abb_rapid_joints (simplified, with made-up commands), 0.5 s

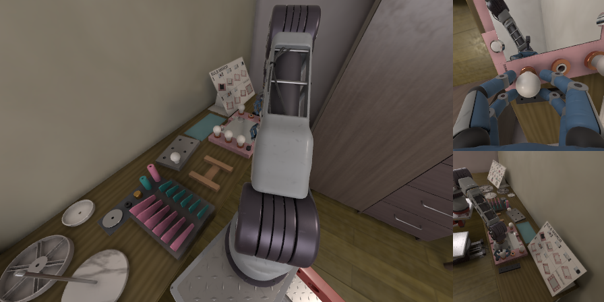R joints 57 53 70 0 57 -57, 695 -585 83, 1 0 -100, 100 0 1, 38, tips 19 -27 146, 18 27 146, -18 27 147, -18 -27 146. Torso joints 318. Base. Camera 296 132 571, 49 -50 -72, -71 -70 0
MoveAbsJ [56.7,52.7,70.1,0.3,57.0,-56.9], v10, fine, tool0;
g_MoveTo 38.0;
Set_thumb [18.6,-27.4,146.4];
Set_index [18.4,26.6,146.4];
Set_middle [-18.4,26.8,146.6];
Set_ring [-18.4,-26.7,146.2];
Set_torso [318.1];
Set_base [0.0,0.0,0.0];

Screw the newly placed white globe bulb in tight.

MoveAbsJ [56.7,52.7,69.9,0.2,57.2,-121.1], v10, fine, tool0;
Set_thumb [18.7,-26.8,146.3];
Set_index [18.4,26.5,146.3];
Set_middle [-18.4,26.9,146.5];
Set_ring [-18.4,-26.3,146.1];
